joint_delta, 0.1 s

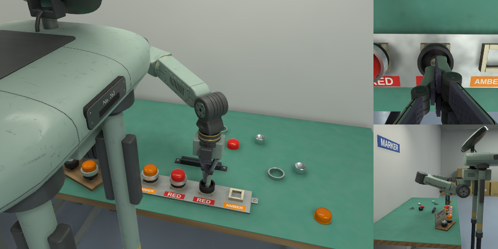R joints -7 106 84 139 75 81 -131, 360 -285 70, 0 0 -100, 0 -100 0, 0. Torso joints 605. Base. Camera -377 -400 716, 83 20 -52, 24 -97 1

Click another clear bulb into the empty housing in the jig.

R505492526502522489498501 B500500500
